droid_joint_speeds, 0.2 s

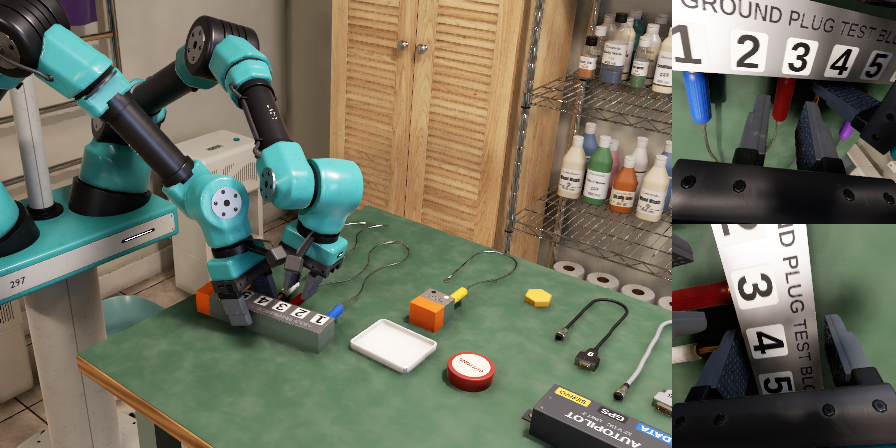R joints -21 49 106 -62 24 62, 684 -12 28, 33 7 -94, 21 -98 0, 66. L joints -17 60 63 -8 73 -55, 729 54 61, -22 -13 -97, -95 -20 24, 26. Camera 1470 -717 694, -59 68 -44, 75 66 2

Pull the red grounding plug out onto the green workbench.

[0.00, 0.00, 0.00, 0.01, 0.00, -0.01, 0.72, 0.02, 0.05, 0.13, -0.01, -0.17, 0.01, 0.73]
